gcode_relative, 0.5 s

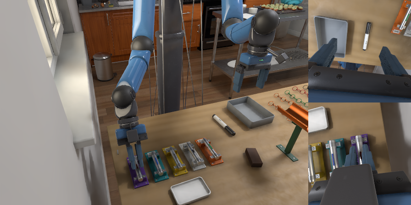R 611 -476 901, 60 -6 -80, -9 -100 0, 15. L 564 -15 1053, 5 -6 -100, -7 -100 5, 94. Camera 1049 -581 1442, -77 30 -56, 38 92 -3

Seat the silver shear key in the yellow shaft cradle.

T1 G91 G1 X-66.1 Y-23.7 Z18.5 A0.1 B-0.7 C-4.2 S14.9
T2 G91 G1 X0.0 Y-0.2 Z0.0
